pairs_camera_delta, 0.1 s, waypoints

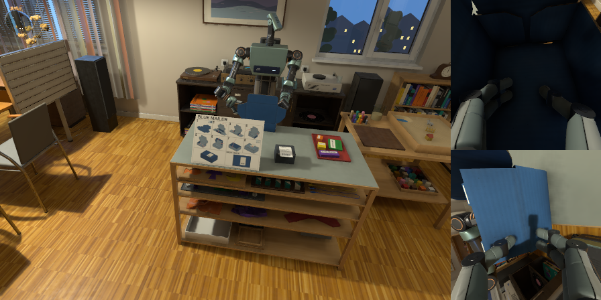R 137 -312 2086, 77 63 10, -54 57 62, 33, tips 0 -26 145, 12 24 147, -12 24 147. L 273 -205 2064, -68 56 47, 26 -41 87, 43, tips 0 31 145, 12 -30 147, -12 -30 146. Base. Camera 1754, 3 -84 -54

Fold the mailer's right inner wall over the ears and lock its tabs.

R: position x=+10 y=+12 z=-1 rotation rx=-5.4 ry=-3.5 rz=+2.4 grip=-1 thumb thumb_x=+0 thumb_y=+1 thumb_z=-1 index index_x=+0 index_y=+0 index_z=+0 middle middle_x=+0 middle_y=+0 middle_z=+0 | L: position x=+2 y=+10 z=+9 rotation rx=+1.2 ry=+0.0 rz=-0.9 grip=+13 thumb thumb_x=+0 thumb_y=+7 thumb_z=+1 index index_x=+0 index_y=+0 index_z=+0 middle middle_x=+0 middle_y=-14 middle_z=+3 | base forward=+0 left=+0 turn_left=+0.0
